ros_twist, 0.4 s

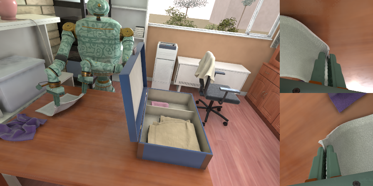R 631 -156 109, 18 1 -98, -48 -87 -10, 4. L 442 -47 100, 32 -11 -94, 48 87 7, 7. Base. Camera 1400 323 709, -85 5 -52, 0 100 9

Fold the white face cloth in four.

right_twist: {linear: {x: 0.001, y: 0.000, z: 0.000}, angular: {x: 0.00, y: 0.00, z: 0.00}}
right_gripper: {position: 0.002}
left_twist: {linear: {x: 0.001, y: 0.000, z: -0.001}, angular: {x: 0.00, y: 0.00, z: 0.00}}
left_gripper: {position: 0.008}
cmd_vel: {linear: {x: -0.020, y: 0.002}, angular: {z: -0.011}}
